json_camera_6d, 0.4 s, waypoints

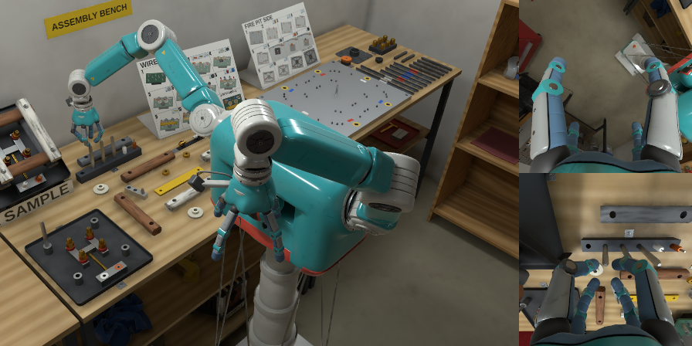R -571 -113 1852, -6 78 62, 100 3 6, 29, tips 0 -21 123, 21 0 123, 0 21 123, -21 0 123. L -20 102 945, -7 79 61, -73 -46 51, 126, tips 0 73 123, 73 0 123, 0 -73 123, -73 0 123. Base. Camera 1240, 6 -79 -62
{"right": {"position": [-0.571, -0.113, 1.852], "rotation": [-0.029, -0.626, 0.779, 0.998, 0.027, 0.058], "gripper": 0.029, "thumb": [0.000, -0.021, 0.123], "index": [0.021, 0.000, 0.123], "middle": [0.000, 0.021, 0.123], "ring": [-0.021, 0.000, 0.123]}, "left": {"position": [-0.020, 0.102, 0.945], "rotation": [-0.681, 0.414, -0.604, -0.729, -0.459, 0.508], "gripper": 0.126, "thumb": [0.000, 0.073, 0.123], "index": [0.073, 0.000, 0.123], "middle": [0.000, -0.073, 0.123], "ring": [-0.073, 0.000, 0.123]}, "base": [0.000, 0.000, 0.000]}

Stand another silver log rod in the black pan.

{"right": {"position": [-0.577, -0.052, 1.900], "rotation": [-0.028, -0.626, 0.779, 0.998, 0.028, 0.059], "gripper": 0.029, "thumb": [0.000, -0.021, 0.123], "index": [0.022, 0.000, 0.123], "middle": [0.000, 0.021, 0.123], "ring": [-0.021, 0.000, 0.123]}, "left": {"position": [-0.021, 0.102, 0.945], "rotation": [-0.681, 0.415, -0.603, -0.729, -0.459, 0.508], "gripper": 0.126, "thumb": [0.000, 0.073, 0.123], "index": [0.073, 0.000, 0.123], "middle": [0.000, -0.073, 0.123], "ring": [-0.073, 0.000, 0.123]}, "base": [0.000, 0.000, 0.000]}
